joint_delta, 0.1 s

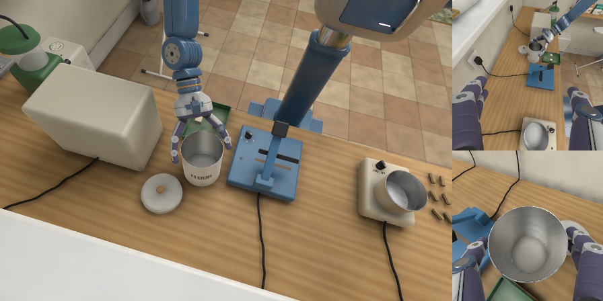R joints 138 50 104 62 -14 -46, 614 -340 115, 63 40 -67, 54 -84 0, 124, tips 0 -71 145, 12 70 147, -12 70 147. L joints 147 7 73 44 -76 -9, 627 103 403, 7 -74 -67, -99 -12 2, 126, tips 0 75 145, 12 -74 147, -12 -74 147. Torso joints 777. Camera 888 -252 667, -47 -5 -88, -26 96 9

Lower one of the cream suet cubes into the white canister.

R502502500495501503499t500500500i500501500m500500500
